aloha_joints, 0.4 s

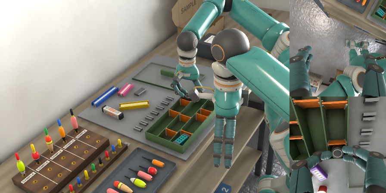R joints 138 72 -94 120 106 -79 95, 451 -144 826, 1 0 -100, 94 -34 1, 24, tips 0 -23 131, 12 17 131, -12 20 131. L joints 84 138 -9 119 -34 109 -53, 267 337 1058, 0 0 -100, 0 -100 0, 126, tips 0 75 145, 12 -74 147, -12 -74 147. Torso joints 291. Base. Camera 220 986 1626, 28 -78 -56, -96 -28 -9
[1.463, 2.407, -0.154, 2.077, -0.586, 1.895, -0.919, 1.00, 0.000, 0.075, 0.145, 0.012, -0.074, 0.147, -0.012, -0.074, 0.147, 2.412, 1.251, -1.637, 2.098, 1.849, -1.381, 1.652, 0.19, 0.000, -0.023, 0.131, 0.012, 0.017, 0.131, -0.012, 0.020, 0.131, 0.291, 0.000, 0.000, 0.000]

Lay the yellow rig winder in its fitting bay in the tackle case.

[1.463, 2.407, -0.155, 2.077, -0.586, 1.895, -0.919, 1.00, 0.000, 0.075, 0.145, 0.012, -0.074, 0.147, -0.012, -0.074, 0.147, 2.412, 1.251, -1.637, 2.098, 1.849, -1.382, 1.652, 0.31, 0.000, -0.029, 0.130, 0.012, 0.027, 0.131, -0.012, 0.027, 0.131, 0.291, 0.000, 0.000, 0.000]
